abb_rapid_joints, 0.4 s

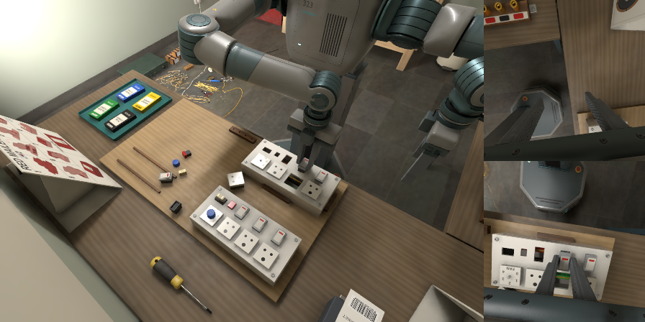R joints 93 -5 -96 98 -88 83 -77, 457 165 94, 0 0 -100, 0 100 0, 24. L joints 129 85 -120 139 98 -93 -37, 363 417 167, 0 0 -100, 100 0 0, 90. Torso joints 710. Base. Camera 950 320 727, -48 -39 -79, -60 80 -3
T_ROB_R: MoveAbsJ [93.0,-4.7,-96.3,98.1,-88.2,82.9,-77.4], vmax, fine, tool0;
T_ROB_R: g_MoveTo 24.5;
T_ROB_L: MoveAbsJ [128.9,84.8,-120.2,138.7,98.4,-93.2,-36.7], vmax, fine, tool0;
T_ROB_L: g_MoveTo 89.8;
Set_torso [709.8];
Set_base [0.0,0.0,0.0];

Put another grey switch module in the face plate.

T_ROB_R: MoveAbsJ [91.9,-4.9,-97.4,97.8,-89.4,82.1,-77.5], vmax, fine, tool0;
T_ROB_R: g_MoveTo 0.5;
T_ROB_L: MoveAbsJ [128.9,84.8,-120.2,138.6,98.4,-93.2,-36.8], vmax, fine, tool0;
Set_base [0.1,-0.1,0.0];
